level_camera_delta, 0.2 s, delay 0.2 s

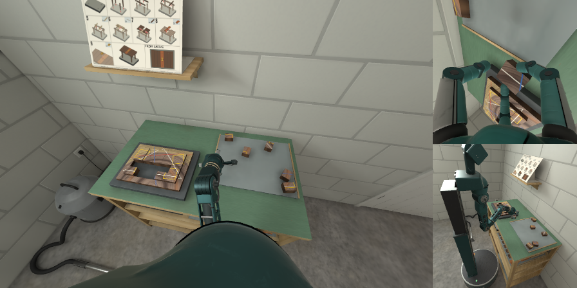R -20 613 403, -6 81 58, -41 51 -76, 52, tips 0 -39 153, 28 16 153, -28 16 153. Base. Camera 733, 0 76 66, 100 0 0

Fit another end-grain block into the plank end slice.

R428470522501527584485t500500500i490494496m511493496 B500500500
